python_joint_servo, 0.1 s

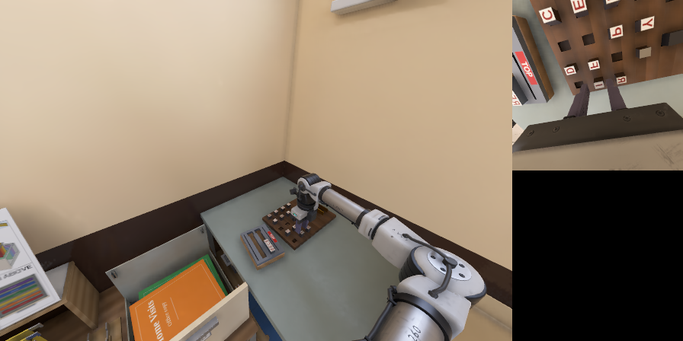R joints 42 92 -93 91 -88 87 -9, 797 30 860, 1 0 -100, 84 -54 1, 32. Torso joints 606. Base. Camera 255 32 1423, 82 30 -49, 35 -94 0
arm.servo_j([0.735, 1.609, -1.616, 1.581, -1.540, 1.524, -0.159])
arm.gripper.move(0.032)
torso.move(0.606)
base.move(0.000, 0.000, 0.000)

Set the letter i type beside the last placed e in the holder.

arm.servo_j([0.734, 1.606, -1.620, 1.582, -1.544, 1.520, -0.157])
